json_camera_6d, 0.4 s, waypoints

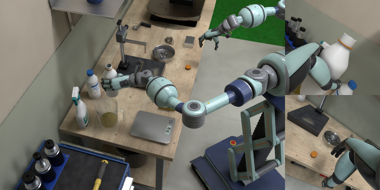R 400 -294 1798, 2 65 76, -92 -28 26, 74, tips 15 2 125, 24 91 125, 7 91 125, -10 40 66. L -178 -85 1505, -64 -22 74, 73 -48 49, 43, tips 16 -12 123, 20 -69 124, 4 -72 125, -13 -78 122. Camera 1362, -2 -64 -76
{"right": {"position": [0.400, -0.294, 1.798], "rotation": [-0.383, 0.710, -0.591, -0.924, -0.280, 0.262], "gripper": 0.074, "thumb": [0.015, 0.002, 0.125], "index": [0.024, 0.091, 0.125], "middle": [0.007, 0.091, 0.125], "ring": [-0.010, 0.040, 0.066]}, "left": {"position": [-0.178, -0.085, 1.505], "rotation": [-0.249, -0.848, -0.467, 0.726, -0.483, 0.490], "gripper": 0.043, "thumb": [0.016, -0.012, 0.123], "index": [0.020, -0.069, 0.124], "middle": [0.004, -0.072, 0.125], "ring": [-0.013, -0.078, 0.122]}}

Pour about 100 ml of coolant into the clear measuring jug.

{"right": {"position": [0.399, -0.294, 1.798], "rotation": [-0.383, 0.710, -0.592, -0.924, -0.279, 0.262], "gripper": 0.074, "thumb": [0.015, 0.002, 0.125], "index": [0.024, 0.091, 0.125], "middle": [0.006, 0.091, 0.125], "ring": [-0.010, 0.040, 0.066]}, "left": {"position": [-0.177, -0.106, 1.588], "rotation": [-0.325, -0.789, -0.521, 0.537, -0.607, 0.585], "gripper": 0.030, "thumb": [0.018, -0.053, 0.112], "index": [0.020, -0.044, 0.116], "middle": [0.005, -0.058, 0.121], "ring": [-0.012, -0.072, 0.121]}}
